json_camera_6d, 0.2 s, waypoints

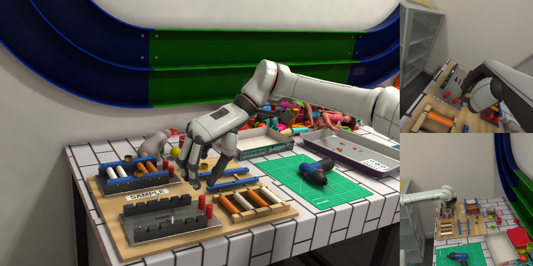R 9 113 905, -20 93 32, -90 -4 -44, 21, tips 22 46 176, 34 88 178, 9 88 178, -14 57 94, -31 56 85. Camera 539, 7 -93 -37
{"arm": {"position": [0.009, 0.113, 0.905], "rotation": [0.399, 0.375, -0.837, -0.896, -0.035, -0.443], "gripper": 0.021, "thumb": [0.022, 0.046, 0.176], "index": [0.034, 0.088, 0.178], "middle": [0.009, 0.088, 0.178], "ring": [-0.014, 0.057, 0.094], "little": [-0.031, 0.056, 0.085]}}

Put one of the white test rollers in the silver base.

{"arm": {"position": [0.093, 0.106, 0.932], "rotation": [0.392, 0.363, -0.845, -0.902, -0.028, -0.431], "gripper": 0.021, "thumb": [0.022, 0.045, 0.177], "index": [0.033, 0.087, 0.177], "middle": [0.009, 0.088, 0.178], "ring": [-0.014, 0.057, 0.094], "little": [-0.031, 0.056, 0.084]}}
